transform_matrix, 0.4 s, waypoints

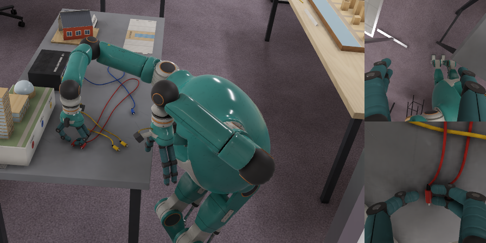R 487 -192 885, -1 0 -100, -71 70 0, 20, tips 0 -19 130, 12 18 130, -12 18 130. L 370 277 1122, 0 0 -100, 0 -100 0, 126, tips 0 75 145, 12 -74 147, -12 -74 147. Base. Camera 837 1115 1951, -44 -69 -58, -88 47 10
right matrix: -0.705 -0.710 -0.007 0.487 -0.710 0.705 -0.002 -0.192 0.006 0.004 -1.000 0.885; gripper: 0.020; thumb: 0.000 -0.019 0.130; index: 0.012 0.018 0.130; middle: -0.012 0.018 0.130
left matrix: 1.000 0.001 0.000 0.370 0.001 -1.000 0.000 0.277 0.000 0.000 -1.000 1.122; gripper: 0.126; thumb: 0.000 0.075 0.145; index: 0.012 -0.074 0.147; middle: -0.012 -0.074 0.147
base: 0.000 0.000 0.000

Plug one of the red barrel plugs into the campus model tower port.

right matrix: -0.704 -0.710 -0.008 0.491 -0.710 0.704 -0.004 -0.197 0.008 0.002 -1.000 0.876; index: 0.012 0.018 0.131; middle: -0.012 0.017 0.131
left matrix: 1.000 0.000 -0.001 0.370 0.000 -1.000 0.000 0.277 -0.001 0.000 -1.000 1.121
